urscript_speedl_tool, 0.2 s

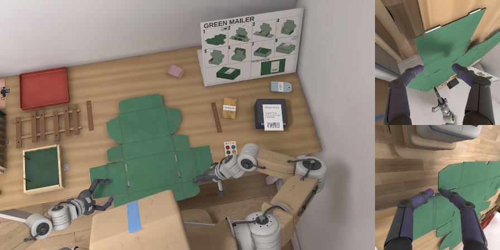R 53 1424 288, -49 87 -4, -85 -49 -17, 14, tips 0 -15 146, 0 15 147. L -311 1412 244, 52 69 51, -16 -50 85, 60, tips 0 39 146, 0 -38 146. Base. Camera 1438, 0 94 35, 100 0 0

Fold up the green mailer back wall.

speedl(in_tool([0.056, 0.090, -0.095, 0.00, 0.00, 0.00]), a=5) # right
rq_move(227) # right
set_thumb([0.000, 0.000, 0.000]) # right
set_index([0.000, 0.000, 0.000]) # right
speedl(in_tool([0.004, 0.048, -0.171, 0.00, 0.00, 0.00]), a=5) # left
rq_move(150) # left
set_thumb([0.000, -0.012, -0.001]) # left
set_index([0.000, 0.019, -0.003]) # left
set_base([0.000, 0.000, 0.00])
